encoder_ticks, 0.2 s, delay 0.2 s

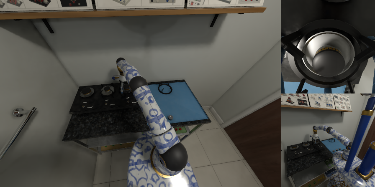R joints -21 63 -6 42 5 75 43, 668 199 124, 1 -1 -100, 90 -44 1, 142, tips 0 -82 146, 70 40 146, -72 41 146. Torso joints 580. Base. Camera 17 141 761, 64 -9 -76, -13 -99 0
1814,2764,1979,2523,2101,2904,2535,142,0,-82,146,70,40,146,-72,41,146,580,0,0,2048

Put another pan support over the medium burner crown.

1822,2766,1980,2540,2101,2886,2526,132,0,-72,149,59,34,150,-58,32,151,580,0,0,2048
